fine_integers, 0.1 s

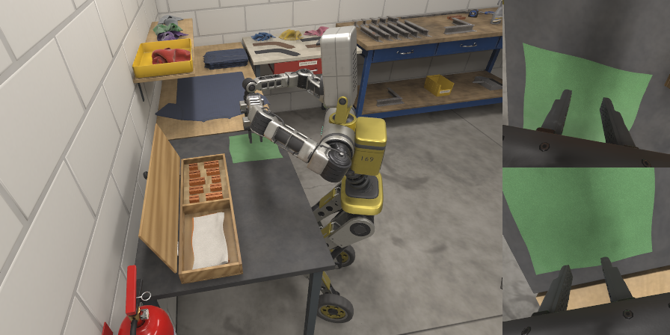R 493 -294 918, 0 0 -100, 92 39 0, 40. L 430 -137 919, 0 0 -100, 92 39 0, 40. Base. Camera 59 1130 1793, 24 -75 -62, -96 -26 -5
49287,-29375,91789,-17310,-26178,22,4011,42973,-13655,91913,-17313,-26186,30,4006,0,0,0

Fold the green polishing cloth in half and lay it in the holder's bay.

49419,-29422,88489,-17314,-26185,8,4011,43015,-13745,88613,-17331,-26194,27,4006,1,3,0
